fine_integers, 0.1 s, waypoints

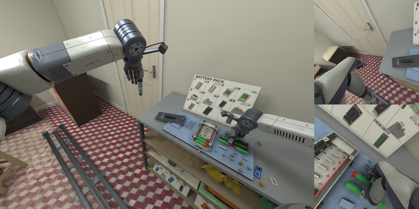R 410 -526 19, -20 24 -95, 60 -74 -31, 9, tips 17 30 106, 18 65 108, 7 44 74, -10 40 66, -21 39 60. L 589 -40 341, 0 0 -100, -100 0 0, 96, tips 15 12 123, 21 -106 124, 4 -106 125, -13 -107 122, -28 -104 102. Base. Camera 135 -20 559, 79 -18 -58, -23 -97 0
40987,-52578,1923,-26796,-9508,1540,901,1742,3024,10601,1754,6457,10764,661,4393,7424,-1027,4038,6595,-2106,3884,5965,58889,-3957,34121,-22215,22213,0,9600,1504,1197,12309,2112,-10565,12424,397,-10619,12530,-1256,-10691,12154,-2816,-10438,10222,0,0,0

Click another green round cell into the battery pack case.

40995,-52588,1195,-26789,-9628,1559,1037,1745,3016,10602,1675,6583,10913,659,4395,7436,-1033,4046,6584,-2069,3875,5973,58892,-3963,34118,-22215,22213,1,9600,1504,1197,12309,2112,-10565,12424,397,-10619,12530,-1257,-10691,12154,-2817,-10438,10222,38,29,-8
